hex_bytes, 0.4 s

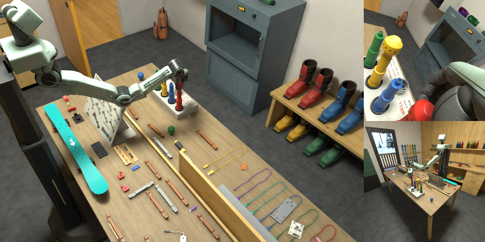R -18 1215 1531, 0 100 0, 27 0 96, 37, tips 20 28 148, 31 83 150, 8 84 150, -13 52 68. Base. Camera 2298, 0 71 71, 100 0 0

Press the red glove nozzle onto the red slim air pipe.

80A7FF811800800800AF47D15F28B582690084480D91786A8007FF804800800800
